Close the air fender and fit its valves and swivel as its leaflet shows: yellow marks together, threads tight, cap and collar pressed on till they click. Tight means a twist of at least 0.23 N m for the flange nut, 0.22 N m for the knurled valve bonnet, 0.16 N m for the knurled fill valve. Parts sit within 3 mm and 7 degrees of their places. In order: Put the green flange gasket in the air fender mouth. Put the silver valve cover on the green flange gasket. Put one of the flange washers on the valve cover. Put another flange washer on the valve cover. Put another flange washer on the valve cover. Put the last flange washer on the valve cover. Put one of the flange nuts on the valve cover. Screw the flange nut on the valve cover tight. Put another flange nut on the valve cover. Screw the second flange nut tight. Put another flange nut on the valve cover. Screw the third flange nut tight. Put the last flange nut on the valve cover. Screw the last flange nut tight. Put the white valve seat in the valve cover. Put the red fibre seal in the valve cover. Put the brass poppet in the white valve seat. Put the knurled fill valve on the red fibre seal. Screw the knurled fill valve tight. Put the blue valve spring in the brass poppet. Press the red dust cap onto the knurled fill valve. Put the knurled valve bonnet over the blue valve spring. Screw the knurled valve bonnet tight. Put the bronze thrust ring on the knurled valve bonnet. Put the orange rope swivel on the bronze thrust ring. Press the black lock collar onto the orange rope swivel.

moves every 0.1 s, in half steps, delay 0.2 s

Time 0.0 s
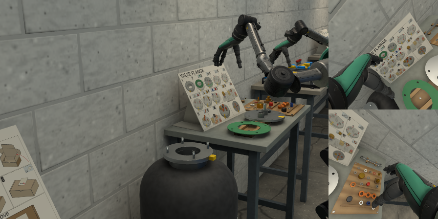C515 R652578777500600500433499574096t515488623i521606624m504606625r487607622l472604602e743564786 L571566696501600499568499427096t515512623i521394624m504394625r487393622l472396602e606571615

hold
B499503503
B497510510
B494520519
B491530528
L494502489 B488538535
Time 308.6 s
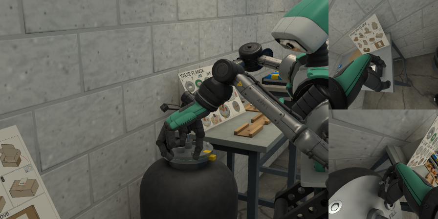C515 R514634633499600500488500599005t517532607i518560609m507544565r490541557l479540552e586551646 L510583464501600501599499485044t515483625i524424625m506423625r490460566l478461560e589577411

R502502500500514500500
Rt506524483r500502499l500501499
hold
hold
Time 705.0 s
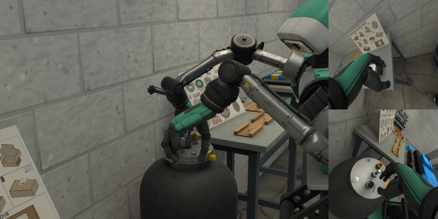C515 R516613598499600499548501588024t515527624i524566625m506566626r490540566l479539559e572540617 L513583461501600501599499484044t515483625i524424625m506423625r490460566l478461560e591578408

R520498492500456498500
R511500496500478500500
hold
R500500498500500500500
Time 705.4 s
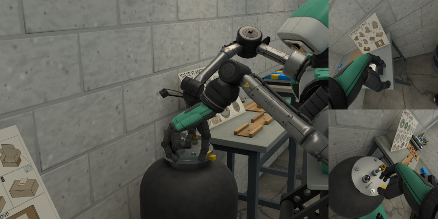C515 R522613596499600500511501599024t515527624i524566625m506566626r490540566l479539559e577534622 L513583461501600501599499485044t515483625i524424625m506423625r490460566l478461560e591578408

hold
hold
hold
B500499500
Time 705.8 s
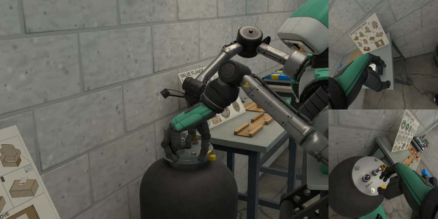C515 R522613596499600500511501599024t515527624i524566625m506566626r490540566l479539559e578533622 L513583461501600501599499485044t515483625i524424625m506423625r490460566l478461560e591578408

B500495498
B499490496
R501500504 B498485494
B498479492
B498473490
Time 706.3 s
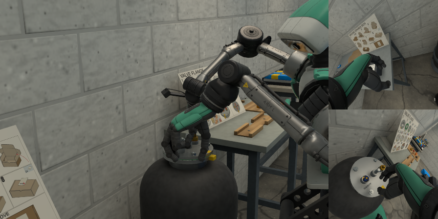C515 R523613598499600500512500599024t515527624i524566625m506566626r490540566l479539559e579533625 L513584463502600501599499484044t515483625i524424625m506423625r490460566l478461560e591578410

B497469488
B496464486
B496459485
B496455483
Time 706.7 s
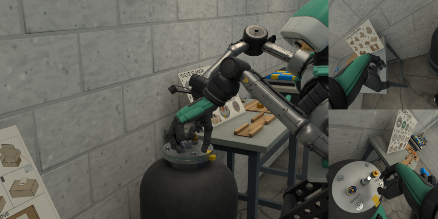C515 R530613612499600500515500599024t515527624i524566625m506566626r490540566l479539559e586533635 L516583478502600501598499481044t515483625i524424625m506423625r490460566l478461560e592578420

B495451481
B494447479
B494443479
B494441477
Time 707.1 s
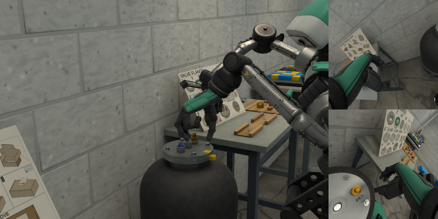C515 R543613635499600500520500598024t515527624i524566625m506566626r490540566l479539559e599533654 L522583501502600501597499476044t515483625i524424625m506423625r490460566l478461560e595578439

B494438476
B493436475
B493434475
B493433475
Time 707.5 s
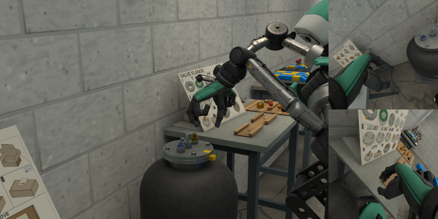C515 R561613663499600500526500597024t515527624i524566625m506566626r490540566l479539559e618533677 L531583530502600501595499469044t515483625i524424625m506423625r490460566l478461560e600578463

B493432474
B492431474
B492431474
B493432474
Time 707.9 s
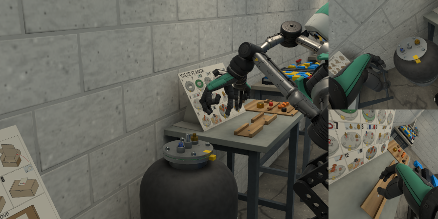C515 R583613692499600500533501594024t515527624i524566625m506566626r490540566l479539559e641533702 L544583563502600500593499462044t515483625i524424625m506423625r490460566l478461560e607578490

B493433474
B493434475
B493436476
B494439476
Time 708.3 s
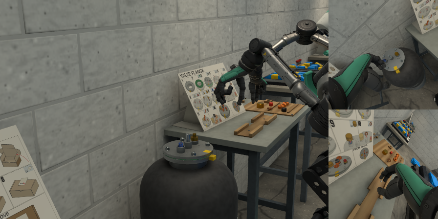C515 R608613721499600500540501592024t515527624i524566625m506566626r490540566l479539559e667533726 L559583594502600500590499456044t515483625i524424625m506423625r490460566l478461560e617578517

B494441477
B494444479
B494447480
B495452481
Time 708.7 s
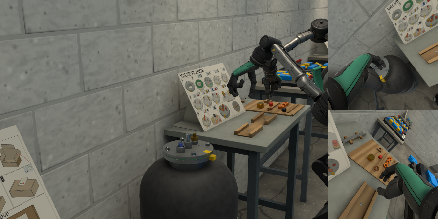C515 R632613744499600500546501589024t515527624i524566625m506566626r490540566l479539559e691533746 L575583622502600500586499450044t515483625i524424625m506423625r490460566l478461560e627578541

B496456483
B496460485
B496464486
B497469488
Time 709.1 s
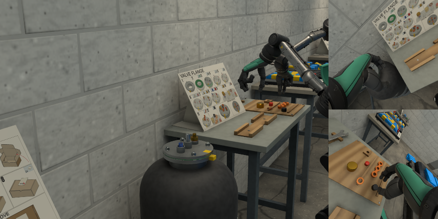C515 R652613761499600500551501586024t515527624i524566625m506566626r490540566l479539559e712533761 L588583642501600500584499445044t515483625i524424625m506423625r490460566l478461560e636578560

B498474490
B498480492
B499485494
B499491497
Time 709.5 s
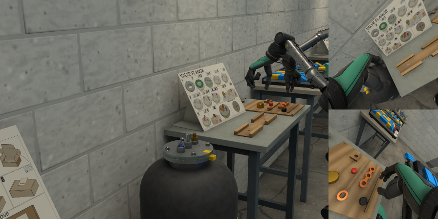C515 R665613772499600500554501584024t515527624i524566625m506566626r490540566l479539559e726533770 L597583655501600500582499442044t515483625i524424625m506423625r490460566l478461560e643578571

hold
hold
hold
hold
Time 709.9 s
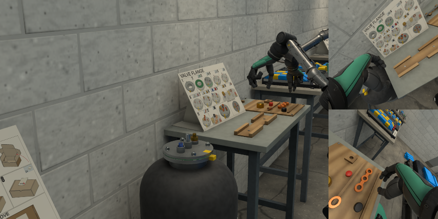C515 R668613774499600500554501584024t515527624i524566625m506566626r490540566l479539559e730533773 L600583658501600500581499442044t515483625i524424625m506423625r490460566l478461560e646578575

hold
hold
hold
hold
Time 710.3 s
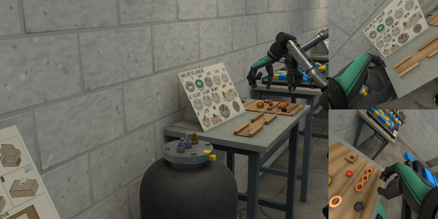C515 R668613774499600500554501584024t515527624i524566625m506566626r490540566l479539559e730533773 L599583657502600500581499442044t515483625i524424625m506423625r490460566l478461560e646578575

R484508511t500497500i500503500m500503499
R462518525t500495500i500505500m500505499
R441530541m500505500
R427536551502498500500
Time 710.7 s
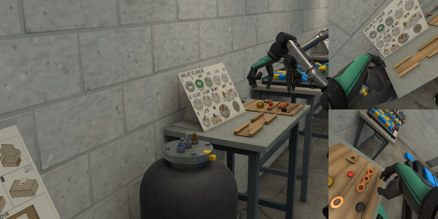C515 R666614775499600500554501584027t515526624i524568625m506568625r490540566l479539559e729534772 L599583657501600500581499442044t515483625i524424625m506423625r490460566l478461560e646578575

R424536552e446558483 Le500500500
R434532546502498500500e453558482
R453524533e464546485
R471514521
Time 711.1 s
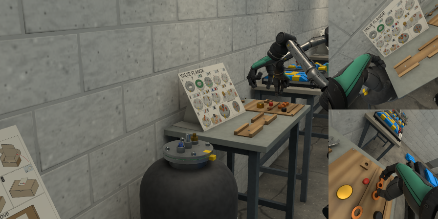C515 R652621786500600500554500584034t515523624i524571625m506572625r490540566l479539559e719543769 L599583657502600500581499442044t515483625i524424625m506423625r490460566l478461560e645578575

R484506511
R491502506
R495502503
hold
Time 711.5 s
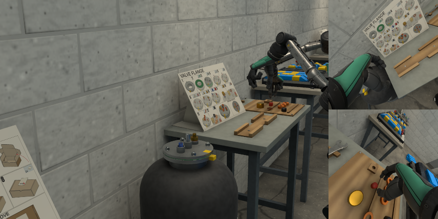C515 R646624790500600500554500584034t515523624i524571625m506572625r490540566l479539559e713550767 L599583657502600500581499442044t515483625i524424625m506423625r490460566l478461560e645578575

hold
R500500500
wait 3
R500514500
R500530500
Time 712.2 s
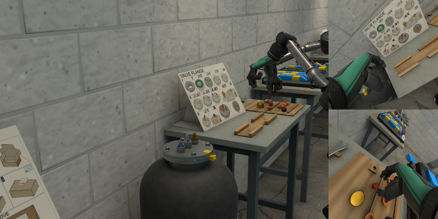C515 R645624790500600501553500585034t515523624i524571625m506572625r490540566l479539559e713550766 L599583657502600500581499442044t515483625i524424625m506423625r490460566l478461560e645578575

R500542500
R500542500
R500532500e497532504
R500522500
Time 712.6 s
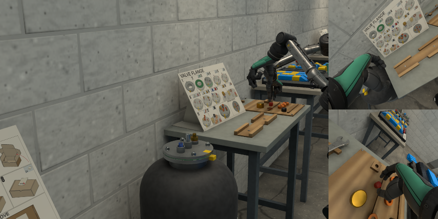C515 R645630790500600501553500584034t515523624i524571625m506572625r490540566l479539559e712553766 L599583657502600500581499442044t515483625i524424625m506423625r490460566l478461560e645578575

hold
R500504500500500500500
R500500500
hold
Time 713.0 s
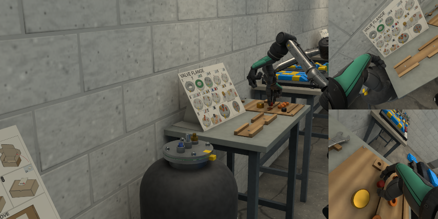C515 R645634790500600501554500584034t515523624i524571625m506572625r490540566l479539559e712558767 L599583657502600500581499442044t515483625i524424625m506423625r490460566l478461560e646578575

Rt500503500i499498500m500497500
Rt500505500i499496500m500495500
Rm500495500
Rt500504500i500496500m500495500
Rt500503500i500496500m500495500
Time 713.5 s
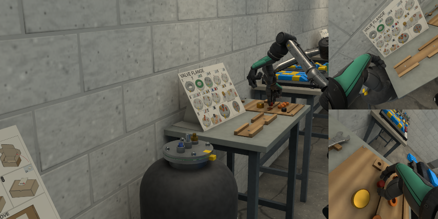C515 R645635790500600500554500584028t515526624i523568625m506568625r490540566l479539559e712558766 L599583657502600500581499442044t515483625i524424625m506423625r490460566l478461560e646578575

Rt500503500m500495500
Rt500503500i500496500m500495500
Rt500499500i500496500m500500499
Rm500500499
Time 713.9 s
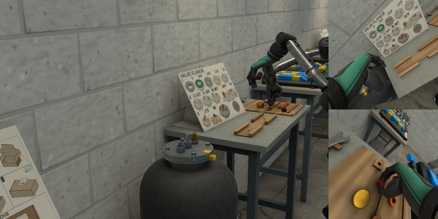C515 R645635790500600501554500584020t515529624i523564625m506563626r490540566l479539559e712558766 L599583657502600500581499442044t515483625i524424625m506423625r490460566l478461560e646578575

Ri500496500
Rt500502500i500501500
Rt501507499i500499500m500498500r500500499l500500499
Rr500500497l500500497
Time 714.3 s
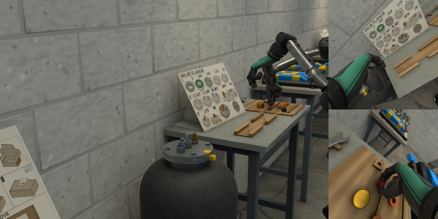C515 R645635790500600501554500584020t515527624i524561625m506563625r490540566l479539559e712558766 L599583657502600500581499442044t515483625i524424625m506423625r490460566l478461560e646578575

Ri500498499m500497499
R500498500t500505499i499496499m500496499r500500497
R500490500t500506498m500496498r500500497l500500498
R500476500t500507498l501501498
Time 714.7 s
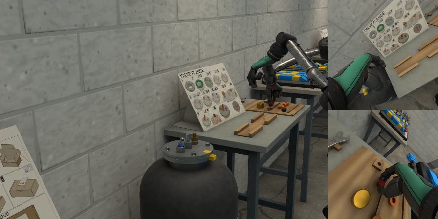C515 R645634790500600501554500584017t515530624i524561625m507563625r490540563l479539557e712558766 L599583657502600500581499442044t515483625i524424625m506423625r490460566l478461560e646578575

R502460500r500500497l501501498
R506448501500498500500t501508498r500500497l500501498
R524440501498490500500m499496499l500500498
R549438502498478500500i500496499r500501498l500500498
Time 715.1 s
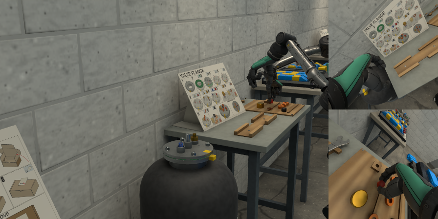C515 R645629790500600501553500585017t515530624i523561625m507562625r490540560l479540554e712555767 L599583657502600500581499442044t515483625i524424625m506423625r490460566l478461560e646578575

R575448503500466500500t500509498l500501498
R593464504500458500500t500510498i499495498m500495498
R599472503498454500500r499501499
R599474503498456500500t501511497i499494498m500494498
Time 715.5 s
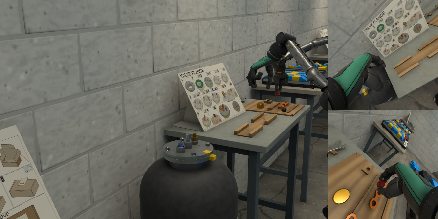C515 R656618790499600501537500593016t515530624i524561625m506562625r491541558l479541552e725545774 L599583657502600500581499442044t515483625i524424625m506423625r490460566l478461560e646578575

R592474500498458498500i499495499r499501499
R584478500500462498500
R567482499500468500500
R549488500498478500500r500502499
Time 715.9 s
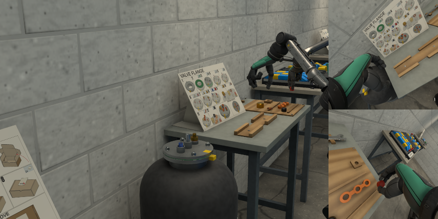C515 R676612791499600500507500600016t515530624i523560625m506562625r490542557l478541551e751539782 L599583657502600500581499442044t515483625i524424625m506423625r490460566l478461560e646578575

R524494501498488498500
R508498502
hold
hold
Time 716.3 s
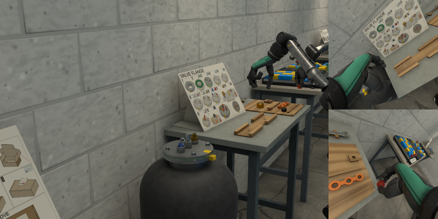C515 R685610791499600500492500600016t515531624i523561625m506562625r490543556l478542551e768539783 L599583657502600500581499442044t515483625i524424625m506423625r490460566l478461560e646578575

hold
B500502501
B501507503
B501513505
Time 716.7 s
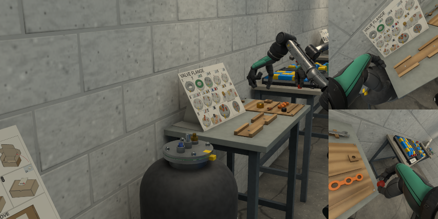C515 R685610791500600500493500600016t515531624i523560625m506562625r490543556l478541551e768539783 L599583657502600500581499442044t515483625i524424625m506423625r490460566l478461560e646578575

B501519507
Rt500510497 B502524509
B503530511
B503534513
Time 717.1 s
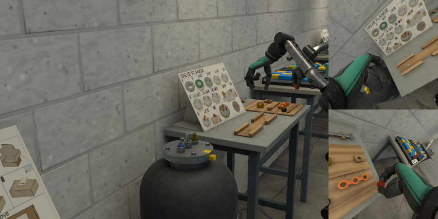C515 R678610786500600500491500600016t515531624i523560625m506562625r490543556l478542551e762539780 L595583651501600500582499443044t515483625i524424625m506423625r490460566l478461560e643578571

B503539515
B503543517
B503548519
B503552520
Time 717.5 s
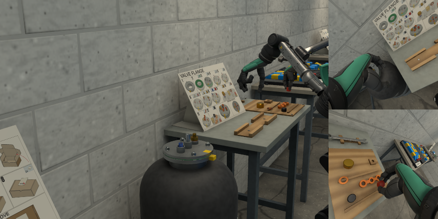C515 R662610775500600500487500599016t515530624i523560625m506562625r490543556l478542551e748539772 L584583637501600500584499446044t515483625i524424625m506423625r490460566l478461560e636578559

B504556522
R498498498 B504559523
B504561524
B504563524
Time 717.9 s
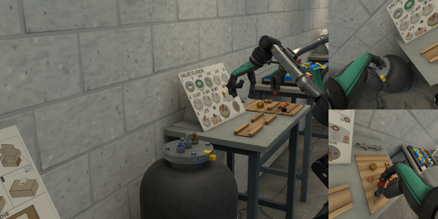C515 R639610756500600500481500598016t515530624i523560625m506562625r490543556l478542551e726539759 L570583613501600500588499452044t515483625i524424625m506423625r490460566l478461560e627578539

B504565525
B504567526
B504568526
B505568526
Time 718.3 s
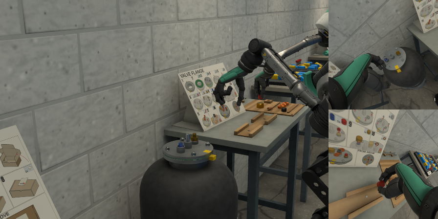C515 R614610731500600500474500597016t515530624i523560625m506562625r490543556l478542551e700539741 L554583585501600500591499458044t515483625i524424625m506423625r490460566l478461560e616578515

B505568526
B504568527
B504567526
B504565525
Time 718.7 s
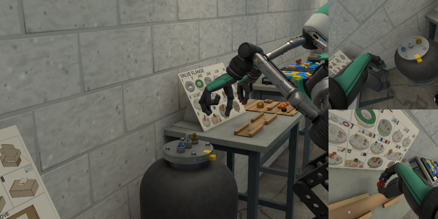C515 R588610703500600500467500594016t515530624i523560625m506562625r490543556l478542551e673539720 L540583553502600500594499465044t515483625i524424625m506423625r490460566l478461560e607578488

B504563524
B504561524
B504558523
B504555521
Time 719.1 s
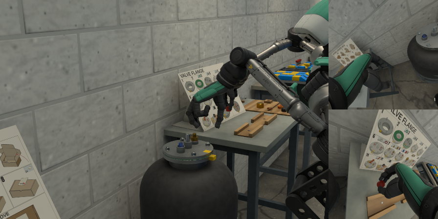C515 R565610675500600500460500592016t515530624i523560625m506562625r490543556l478542551e649539698 L528583521502600501596499472044t515483625i524424625m506423625r490460566l478461560e600578462

B504551519
B503547518
B503543517
B503539515
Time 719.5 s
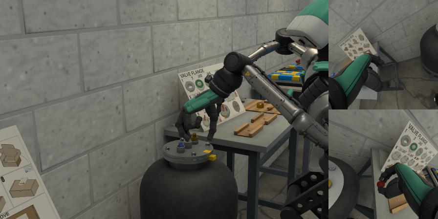C515 R548610650500600500455500589016t515530624i523560625m506562625r490543556l478542551e630539677 L521583494502600501597499478044t515483625i524424625m506423625r490460566l478461560e596578439

B503534513
B502529511
B502523509
Rt499510498i499494498m500493497 B501518507
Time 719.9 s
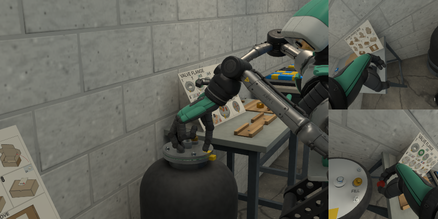C515 R537610632500600500451500587016t515530624i523560625m506562625r490543556l478542551e617539662 L516583475501600501598499482044t515483625i524424625m506423625r490460566l478461560e593578422

B501512505
B500507503
hold
hold
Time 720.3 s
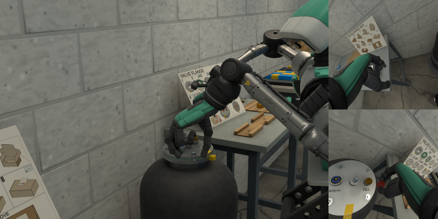C515 R533610624500600500450500586016t513529625i523559625m506561625r490543556l478541551e611539654 L515583467501600501599499483044t515483625i524424625m506423625r490460566l478461560e593578414

Rt501512497i500496499m500494498
hold
hold
R483502495
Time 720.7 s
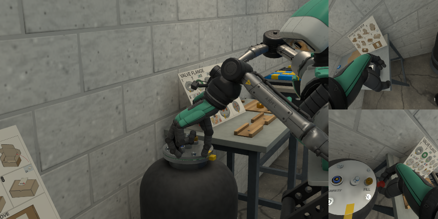C515 R533610625500600500449500586016t513530625i524559625m506562625r490543556l478542551e610539654 L515583467501600501599499484044t515483625i524424625m506423625r490460566l478461560e593578413

R467508493
R463516493
R471522494502498502500t502511497i499496498
R484520497
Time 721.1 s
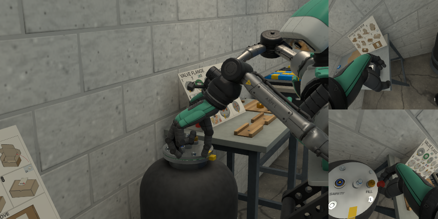C515 R529611624500600500450500586016t513530625i524559625m506562625r490543556l478541551e607539652 L515583467501600501599499484044t515483625i524424625m506423625r490460566l478461560e593578413

R496514499
R500508500
R500506500
hold
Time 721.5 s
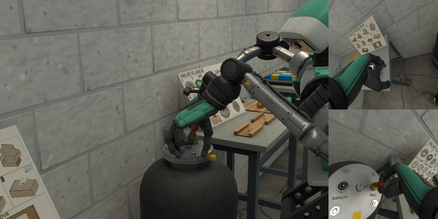C515 R526615623499600500449499586016t514530625i524559625m506562625r490543556l478542551e603540651 L515583467501600501599499484044t515483625i524424625m506423625r490460566l478461560e593578413

R500502500
hold
hold
hold
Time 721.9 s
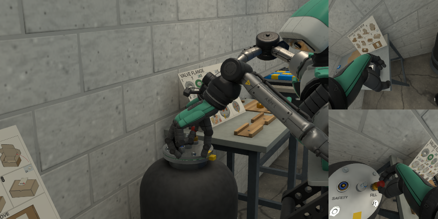C515 R525616623499600500449499586016t514530625i524560625m506562625r490543556l478541551e603541651 L515583467501600501599499484044t515483625i524424625m506423625r490460566l478461560e593578413

hold
hold
R500498498
hold
hold
R500500500
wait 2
R502506502498502500500
R502514502
R502516502
R500514500
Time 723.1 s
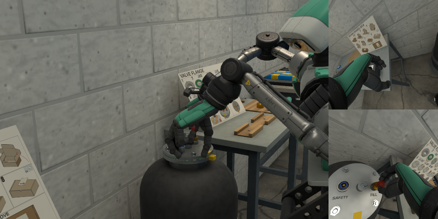C515 R526616623499600500449500586016t514530625i524560625m506562625r490543556l478541551e603541651 L515583467501600501599499484044t515483625i524424625m506423625r490460566l478461560e593578413

hold
Rt502511497m500493497
R502500500
hold
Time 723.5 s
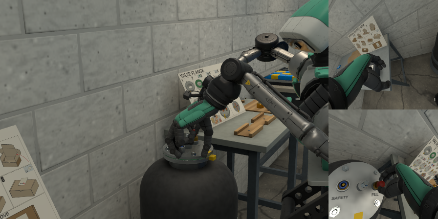C515 R526619623499600499450500586016t514530625i524560625m506562625r490543556l478541551e602542651 L515583467501600501599499484044t515483625i524424625m506423625r490460566l478461560e593578413

Rt502514496i498494498m500492497
R500506500t502523492i498490497m499489495r500499501
R500512500t503528489i498487495m499487493
R500516500t502528489m499486493r500500499
